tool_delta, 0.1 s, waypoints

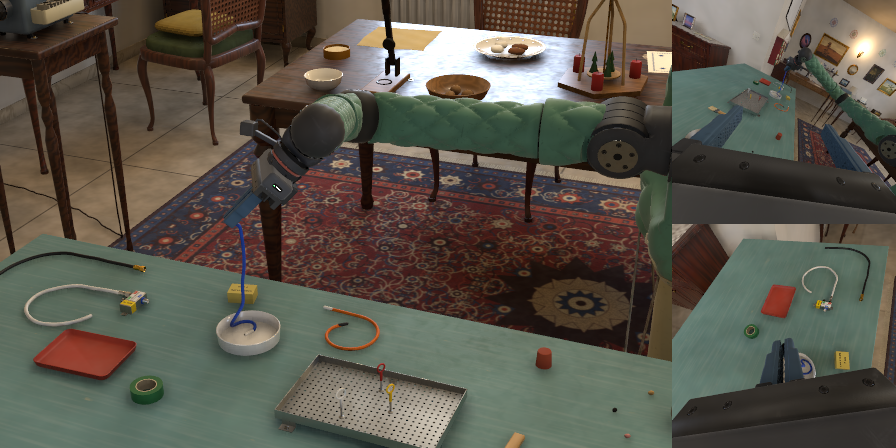R -197 747 1502, -71 69 -8, -11 0 99, 4. L 578 711 1215, -94 7 34, 32 -21 93, 110. Camera 1789, -1 45 89, 100 3 0

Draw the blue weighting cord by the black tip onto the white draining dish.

R480501521500500500496 L500500500500500500500
